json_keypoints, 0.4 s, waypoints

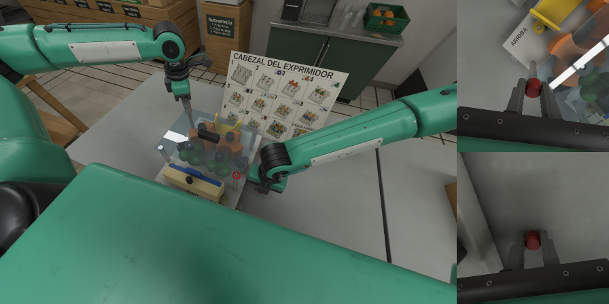R 345 -26 836, 0 0 -100, -6 -100 0, 23. L 497 304 995, 1 0 -100, -87 -50 0, 23. Base. Camera 122 24 1387, 51 17 -84, 32 -95 0
{"right": {"points": [345.2, -26.4, 955.9, 346.4, -4.6, 835.9, 343.7, -47.8, 835.8]}, "left": {"points": [496.6, 303.8, 1115.2, 478.7, 293.0, 995.1, 515.7, 314.5, 995.2]}, "base": [0.0, 0.0, 0.000]}

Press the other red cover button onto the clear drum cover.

{"right": {"points": [344.4, -25.7, 959.8, 345.1, -15.7, 839.8, 343.9, -35.7, 839.8]}, "left": {"points": [496.2, 304.4, 1118.0, 487.8, 299.1, 998.0, 505.1, 309.2, 998.0]}, "base": [0.1, -0.2, 0.000]}
